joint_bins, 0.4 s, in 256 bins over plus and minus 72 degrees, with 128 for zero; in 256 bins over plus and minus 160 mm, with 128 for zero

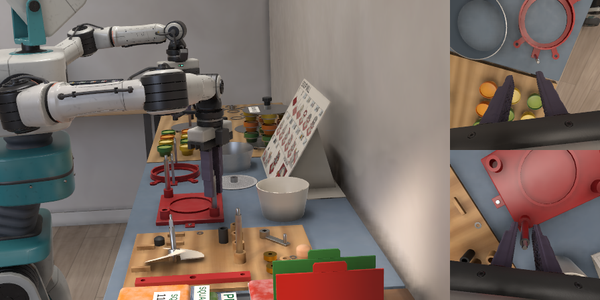R joints 97 31 -101 97 -85 82 -67, 467 -122 79, 0 0 -100, 74 68 0, 26. L joints 116 61 -111 84 -78 93 -56, 491 409 178, 0 0 -100, -98 -21 0, 40. Torso joints 375. Base. Camera 150 -1562 571, 23 94 -26, 97 -25 -4

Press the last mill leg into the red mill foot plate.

134 128 133 127 134 135 127 52 128 128 128 128 128 128 128 80 128 128 128 128
